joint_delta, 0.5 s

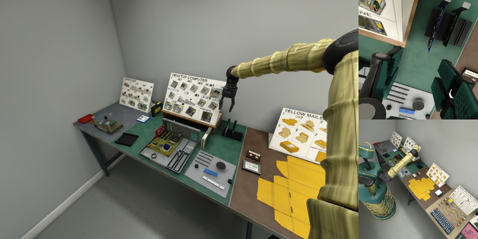R joints 132 35 20 75 -42 -66 47, 864 -470 272, 0 1 -100, -63 -78 -1, 55. Torso joints 722. Base. Head -10 35. Camera 136 -16 728, 81 -14 -57, -17 -98 0

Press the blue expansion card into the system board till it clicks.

R451524478498487558475500 B500500500 E501500
